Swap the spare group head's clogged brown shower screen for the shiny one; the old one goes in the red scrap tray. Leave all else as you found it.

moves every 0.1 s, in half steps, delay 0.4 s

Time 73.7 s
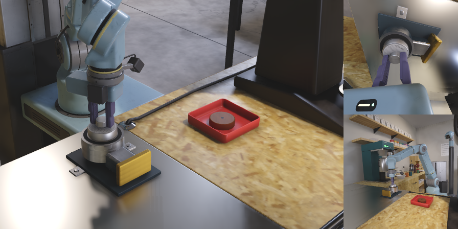C531 R474650489501600500588499452023e464574566

R487500500501612502500
R488500501501610502500
R488500503500610500500e520504503
R490500507500608500500
R492500507500598500511
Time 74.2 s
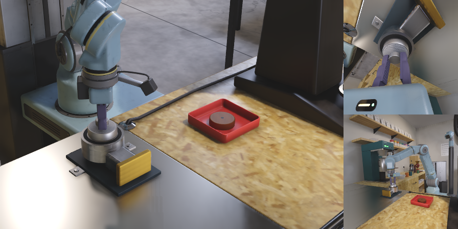C531 R472650487500600500500500400023e470576565

R495500506500560500500
hold
R500502500500502500500
R500502500500492500500
R500500494500456500500
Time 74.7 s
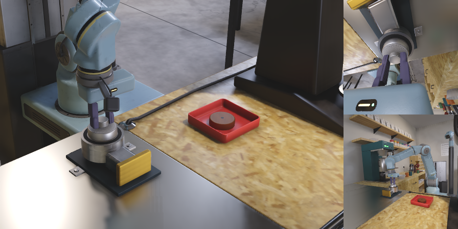C531 R469650488500600500415500447023e477577566

R501498489500418500500
R504500486500398500500
R511500488500388500500
R515500494500386500500
R514500498500388500500
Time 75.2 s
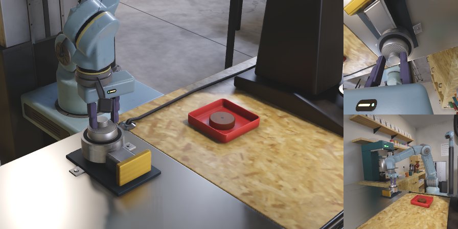C531 R469650488500600500423500436034e475577566

R515500502500386500500
R516500504500390500500
R515500508500390500500
R511500509502388499500
R508500512502388499500
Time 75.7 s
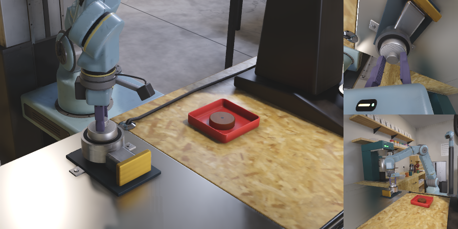C531 R472651486500600500517500401034e468576564

R506500515500388500500
R503500516500388500500
R500500515500390500500
R498500513500392500500
R496500514500396500500
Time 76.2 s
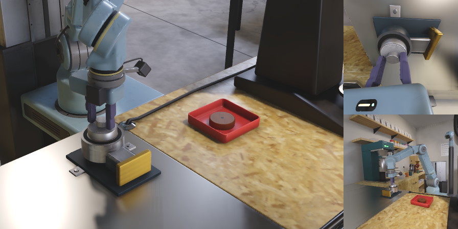C531 R475651488500600500594500466034e462574565

R491500513500398500500
R489500512500398500500
R488500508500398500500
R487500504500398500500
R486500502500396500500
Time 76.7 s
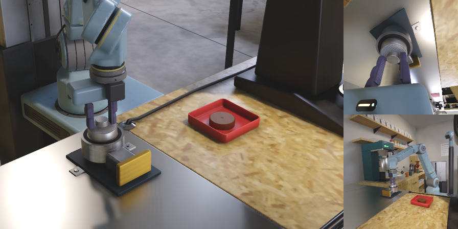C531 R475651492500600500578500563034e456572567

R486498502502398499500
R487500498502400499500
R486500494500402500500
R488500493500400500500
R491500492500406500500
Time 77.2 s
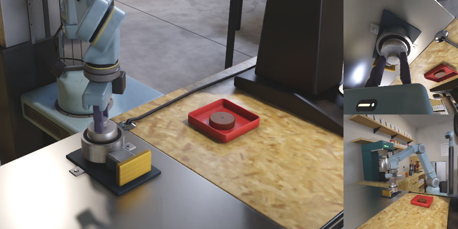C531 R471651494500600500492500600034e451571568

R494500493502440499500
R497500497502480499500
hold
hold
R506500498499500498495
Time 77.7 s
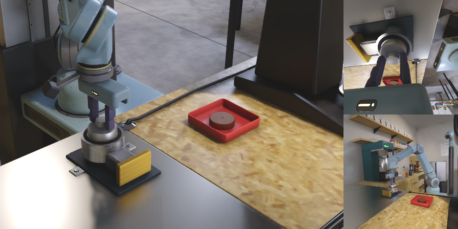C531 R468650492499600500418500557034e447572566

R509500495499500498482
hold
hold
hold
R502500499498508501500
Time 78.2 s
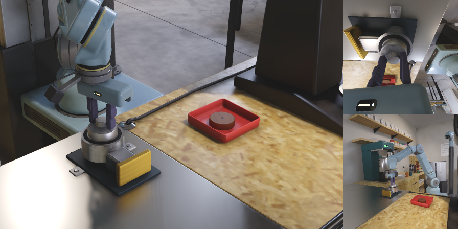C531 R469650492500600500416500554027e446572566

R505500503498544501490
R507500504500582500500
R509500504500598500500
R509500504500604500500
R511500501500602500500
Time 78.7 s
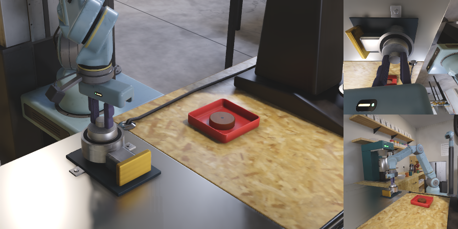C531 R469650492500600500424500565023e447572566

R510500499500604500500
R512500497500606500500
R511500495501606502500
R508500493501604502500
R508500491500604500500
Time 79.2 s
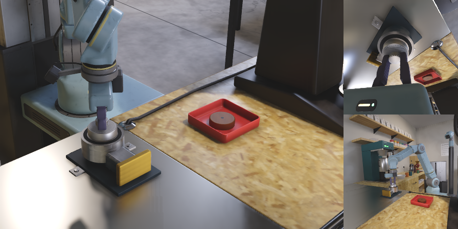C531 R471650493501600500498500600023e451572567

R505500490498602501500
R505500488498604501500
R502500487498608501500
R500500487498608501500
R499500488498608501500
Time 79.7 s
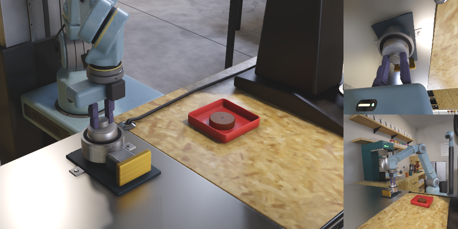C531 R474651492500600500582500557023e457572567

R495500489501610502500
R493500490501612502500
R491500490501612502500
R490500493500614500500
R488500495501614502500
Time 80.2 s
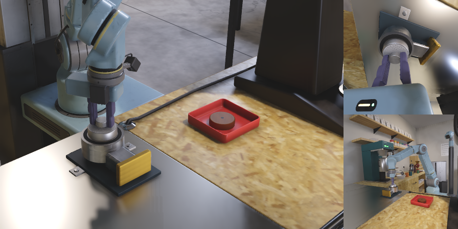C531 R474651489500600500588500452023e464574566

R489500497501612502500
R487500500500610500500
R488500503500612500500e518504503
R489500505500612500500
R492500507500608500500
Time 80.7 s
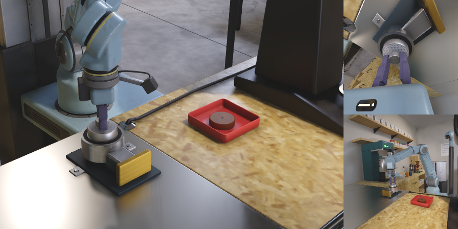C531 R472651487500600500500500400023e470576565

R492500507500600500511
R495500506500558500500
R499500502501520502500
hold
R501500498500492500500
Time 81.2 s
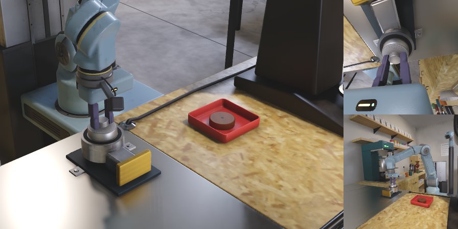C531 R469651488500600500419500441023e475577566

R500500494499456498500
R501500489500416500500
R505500488500394500500
R511500488500390500500
R514500492500388500500
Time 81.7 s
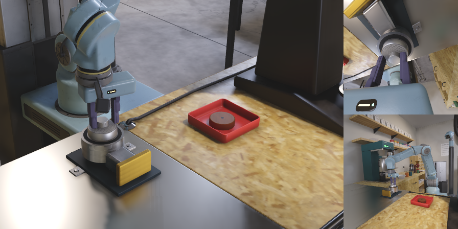C531 R469651488500600500413500450034e477578566

R516500497500390500500
R515500502500386500500
R514500504500388500500
R512500507502388499500
R512500511500388500500
